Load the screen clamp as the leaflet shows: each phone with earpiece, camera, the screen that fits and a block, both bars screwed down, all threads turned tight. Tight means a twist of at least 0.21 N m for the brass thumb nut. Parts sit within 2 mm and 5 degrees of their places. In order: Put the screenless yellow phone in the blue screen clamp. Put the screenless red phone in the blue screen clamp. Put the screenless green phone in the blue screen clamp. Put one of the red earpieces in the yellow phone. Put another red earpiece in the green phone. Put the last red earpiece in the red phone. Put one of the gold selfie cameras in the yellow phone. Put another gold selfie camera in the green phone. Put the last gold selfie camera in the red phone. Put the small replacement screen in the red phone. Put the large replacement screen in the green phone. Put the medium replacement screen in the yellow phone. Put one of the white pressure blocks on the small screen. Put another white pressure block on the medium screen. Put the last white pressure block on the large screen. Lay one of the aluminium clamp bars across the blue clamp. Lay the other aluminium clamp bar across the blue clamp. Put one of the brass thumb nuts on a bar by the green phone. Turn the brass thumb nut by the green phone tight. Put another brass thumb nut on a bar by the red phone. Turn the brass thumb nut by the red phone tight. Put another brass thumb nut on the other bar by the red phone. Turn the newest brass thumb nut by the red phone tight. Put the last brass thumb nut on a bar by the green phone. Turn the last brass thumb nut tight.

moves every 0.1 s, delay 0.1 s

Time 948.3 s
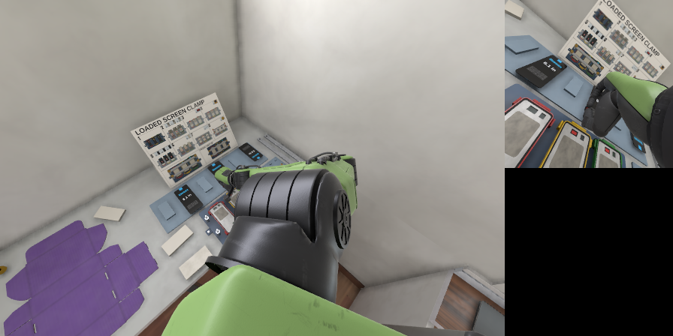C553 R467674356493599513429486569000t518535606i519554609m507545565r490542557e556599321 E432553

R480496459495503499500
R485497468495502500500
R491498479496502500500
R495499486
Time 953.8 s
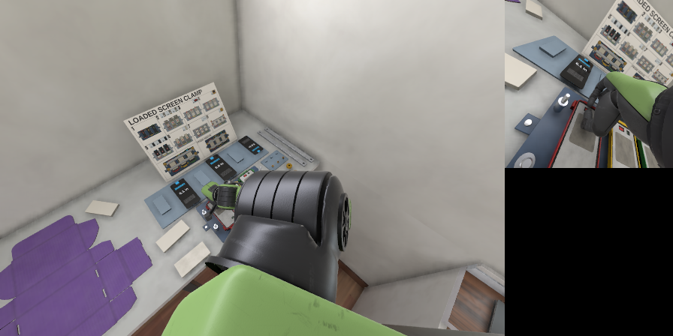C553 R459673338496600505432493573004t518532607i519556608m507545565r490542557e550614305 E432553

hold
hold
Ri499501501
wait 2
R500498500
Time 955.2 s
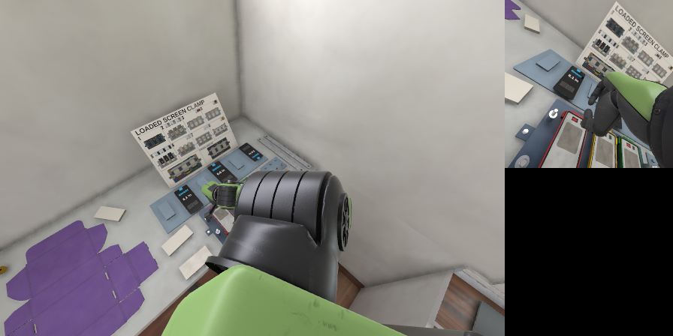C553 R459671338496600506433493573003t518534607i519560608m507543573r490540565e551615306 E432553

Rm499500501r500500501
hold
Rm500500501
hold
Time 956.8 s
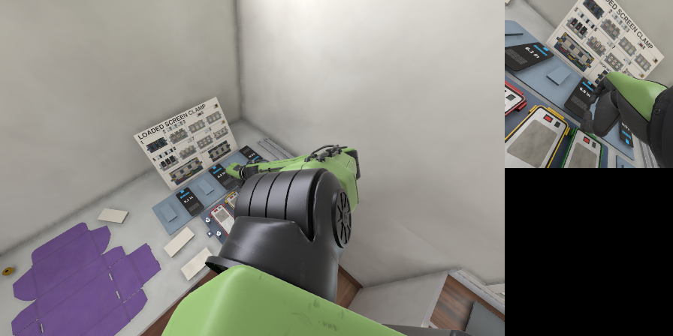C553 R480680372495599515427486567008t518530607i518564608m506543574r490540566e556595324 E432553

R537500542
R540500538499500500500
R545501533498501500500
R548502529498502500500
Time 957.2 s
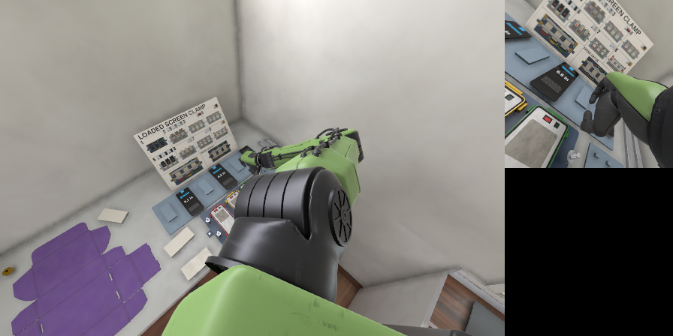C553 R496680388495599514426487566008t518530607i518564608m506543574r490540566e556586331 E432553

R551503524497504500500
R552503519497505500500
R554503515496506500500
R554502511496507500500
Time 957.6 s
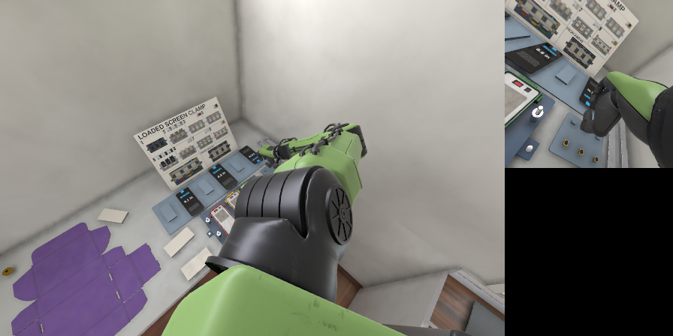C553 R517681398496599510430490570008t518530607i518564608m506543574r490540566e557583332 E432553

R547501507497506500500
R537500504498505500500
R524500501498503500500
R515499500499502500500
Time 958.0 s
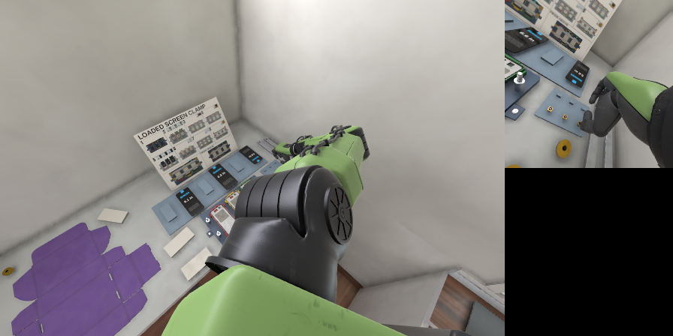C553 R535682401496600506436493576008t518530607i518564608m506543574r490540566e558584331 E432553

R507499500
R503500500500501500500
R500500500
hold
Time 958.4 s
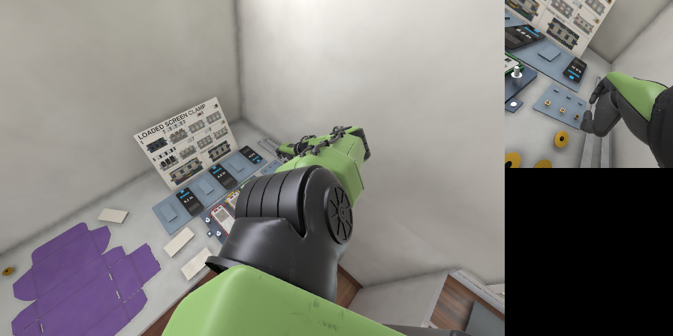C553 R538682400495600505437493577008t518530607i518564608m506543574r490540566e559584330 E432553

hold
hold
hold
R499499500
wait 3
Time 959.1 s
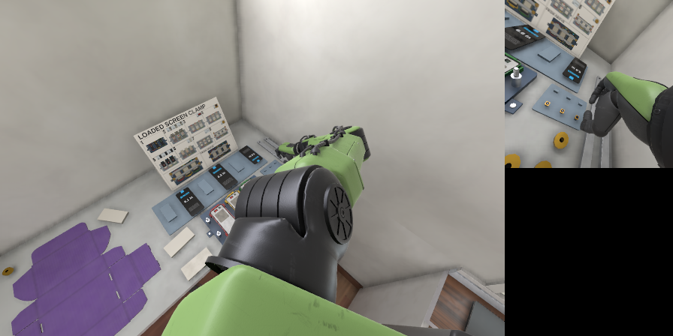C553 R538681401495600505437493577008t518530607i518564608m506543574r490540566e559584331 E432553

R500502499
R500508499e500508500
R500517500e500517500
R500524501e500524500
R500526501e499526499
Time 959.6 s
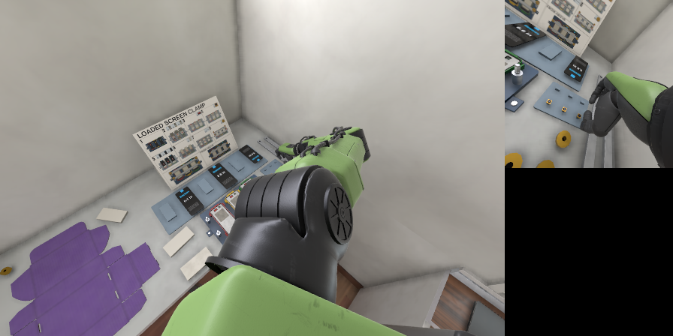C553 R538682400495600505437493577008t518530607i518564608m506543574r490540566e559584331 E432553

R500524501e500524500
R500518500e500518501
R500509500
hold
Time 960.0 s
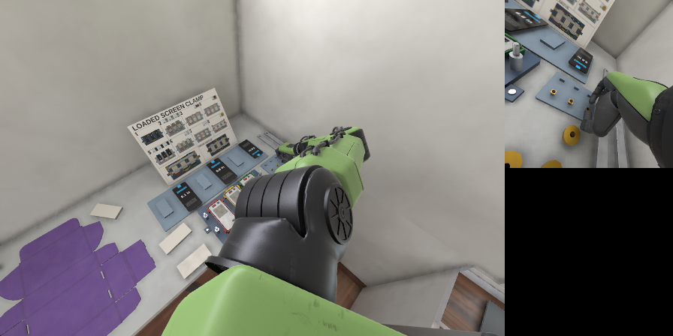C553 R538682401495600505437493577008t518530607i518564608m506543574r490540566e559584330 E432553

hold
hold
hold
Rt500504500i501497500
Rt500505500i501495500
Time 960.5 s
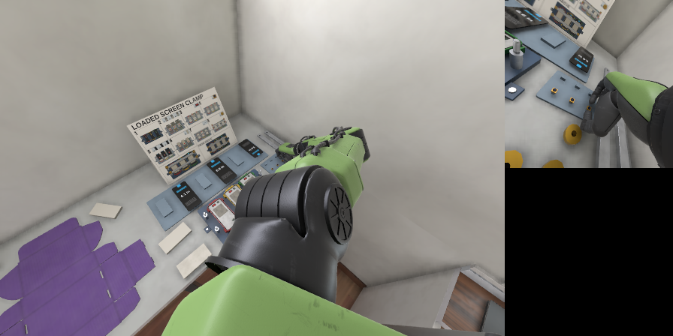C553 R538682401495600506437493577008t518530607i518564608m506543574r490540566e559584330 E432553

hold
Ri500495500
Rt500501500i500495500
Rt500501500i500495500
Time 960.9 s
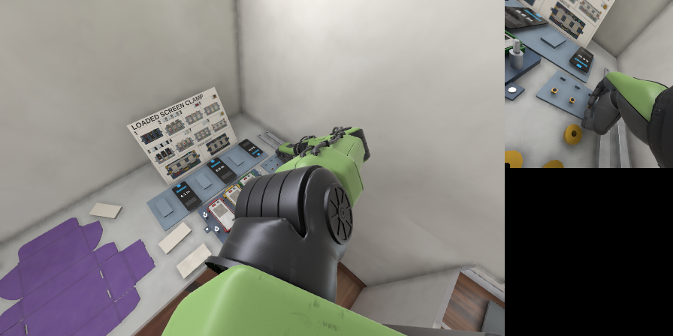C553 R538682401495600506437493577001t518535607i519559608m506543574r490540566e559584330 E432553

Rt500502500i501495500
Rt500499499i500499499
R500500500t500502498i500497498m500500498r500500498
Ri500497497m500500497r500500497
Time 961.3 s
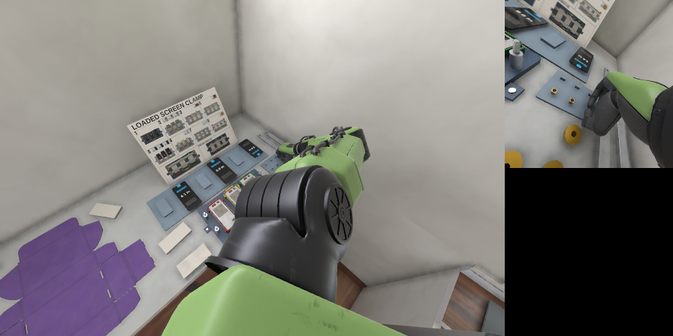C553 R538682401495600506437493577000t518535607i519555609m506543574r490540566e559584330 E432553

Rt501504498i501496498m500500497r500500497
Rm500500497r500500497
Rm500500497r500500497
Rt500504498m500500497r500500497
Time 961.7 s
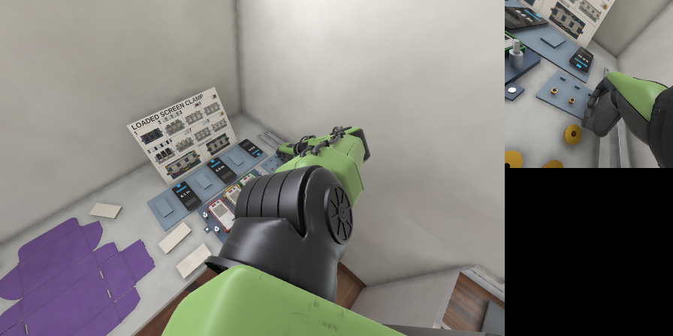C553 R538682401495600505437493577000t518535606i519555608m507544571r490540562e559584330 E432553

Rm500500497r500500497
hold
Rm500500497r500501498
hold
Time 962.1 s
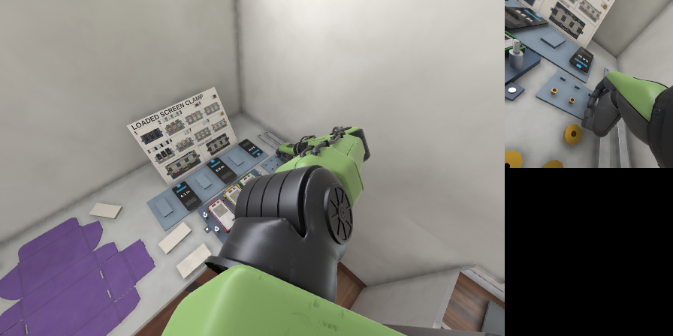C553 R538682401495600505437493577000t518535606i519555608m507544567r490540559e559584330 E432553

hold
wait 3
R500499500
R500492500e500493500
R500483500e500484500
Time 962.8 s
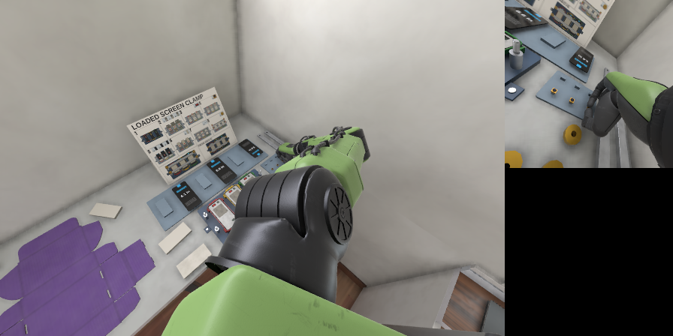C553 R538682401495600505437493577000t518535606i519555608m507544565r490541557e559584330 E432553

R500477499e500477500
R500476498e500477500
R500480499e500480499
R500488500e500489500
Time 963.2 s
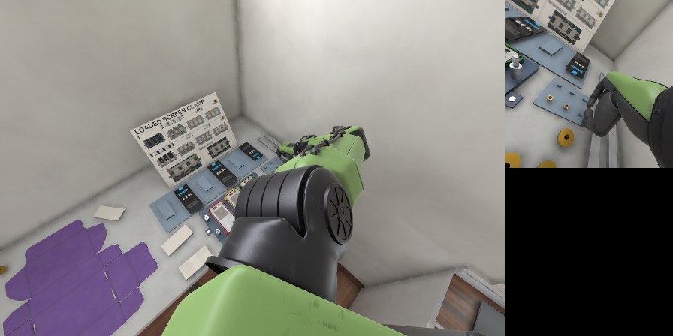C553 R538682401496600505437493577000t518535606i519555608m507544565r490541557e559584331 E432553

hold
hold
hold
hold
